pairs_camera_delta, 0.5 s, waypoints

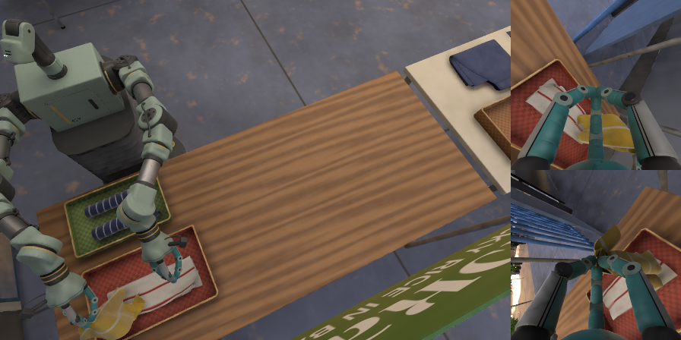R -468 417 811, 31 90 30, -29 -21 93, 3, tips 0 -7 148, 8 8 147, -8 7 147. L -240 312 856, 31 88 36, 27 28 -92, 0, tips 0 8 146, 6 -4 146, -7 -4 146. Base. Camera 1203, 1 -37 -93

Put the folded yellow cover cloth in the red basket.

R: position x=-6 y=-30 z=-30 rotation rx=+0.7 ry=+0.1 rz=-0.6 grip=+10 thumb thumb_x=+0 thumb_y=+21 thumb_z=-12 index index_x=-21 index_y=-16 index_z=-15 middle middle_x=+22 middle_y=-15 middle_z=-17 | L: position x=-8 y=-20 z=+7 rotation rx=+1.6 ry=-6.6 rz=+5.2 grip=+46 thumb thumb_x=+0 thumb_y=+22 thumb_z=+0 index index_x=+21 index_y=-12 index_z=+0 middle middle_x=-19 middle_y=-11 middle_z=+1 | base forward=+0 left=+0 turn_left=+0.0
